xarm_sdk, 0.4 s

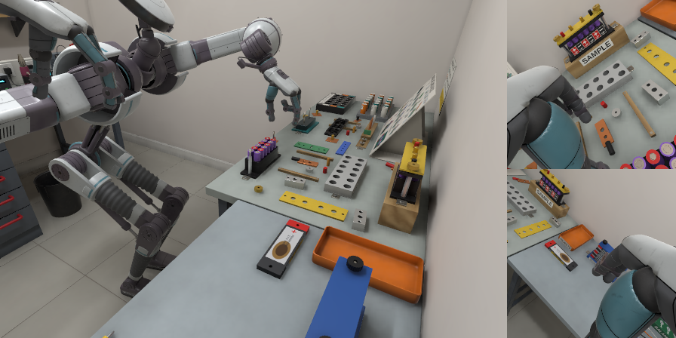R 341 -542 1161, 1 0 -100, 100 1 1, 119, tips 21 -14 152, 30 130 154, 6 130 155. L 651 -10 961, 3 2 -100, -95 31 -2, 42, tips 22 -15 153, 21 -101 155, 9 -54 93. Base. Camera 733 -971 1296, -16 86 -49, 98 20 2
right.set_servo_cartesian([340.5, -542.5, 1160.9, 179.6, -0.1, 90.6])
right.set_gripper_position(850)
right.move_thumb(21.3, -13.6, 151.9)
right.move_index(29.9, 129.6, 153.6)
right.move_middle(5.7, 130.3, 154.5)
left.set_servo_cartesian([651.0, -9.7, 961.5, -178.6, 1.8, -108.0])
left.set_gripper_position(300)
left.move_thumb(21.6, -15.0, 153.5)
left.move_index(21.2, -100.9, 155.0)
left.move_middle(8.7, -54.0, 93.0)
base.move(0.0, 0.0, 0.0)

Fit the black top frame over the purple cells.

right.set_servo_cartesian([340.5, -542.1, 1160.8, 179.6, -0.1, 90.6])
right.move_thumb(21.2, -13.5, 151.9)
right.move_index(30.0, 129.5, 153.6)
left.set_servo_cartesian([701.8, 79.8, 961.9, -178.9, 1.3, -108.1])
left.set_gripper_position(305)
left.move_thumb(21.5, -14.3, 153.6)
left.move_index(21.4, -100.5, 154.9)
left.move_middle(8.0, -54.2, 92.7)
base.move(0.0, 0.1, 0.0)
